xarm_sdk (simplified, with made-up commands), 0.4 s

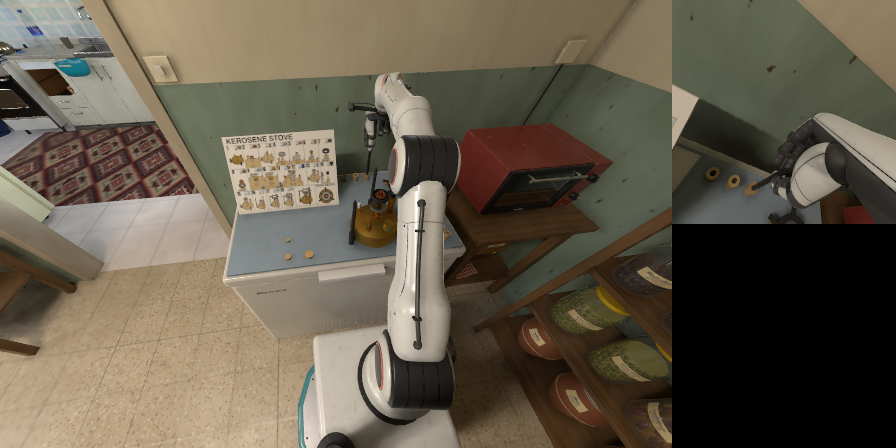R 857 -121 195, 0 0 -100, 99 -17 0, 16, tips 21 48 176, 34 85 178, 9 85 177, -14 57 94, -31 55 84. Base. Head -8 50. Camera 19 145 708, 64 -9 -77, -14 -99 0
arm.set_servo_cartesian([857.2, -120.6, 194.5, 179.9, 0.2, 80.1])
arm.set_gripper_position(101)
arm.move_thumb(21.1, 47.6, 176.3)
arm.move_index(33.6, 85.4, 178.0)
arm.move_middle(8.7, 84.8, 177.4)
arm.move_ring(-13.7, 57.3, 93.7)
arm.move_little(-30.7, 55.1, 84.5)
base.move(0.0, 0.0, 0.0)
head.move(-8.1, 50.0)

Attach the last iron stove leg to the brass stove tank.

arm.set_servo_cartesian([857.1, -120.7, 194.5, 179.9, 0.2, 80.1])
arm.set_gripper_position(50)
arm.move_thumb(21.1, 51.6, 176.3)
arm.move_index(33.6, 80.4, 178.0)
arm.move_middle(8.7, 80.8, 177.4)
arm.move_ring(-13.8, 57.6, 93.0)
arm.move_little(-30.1, 55.4, 84.0)
base.move(0.1, 0.0, 0.0)
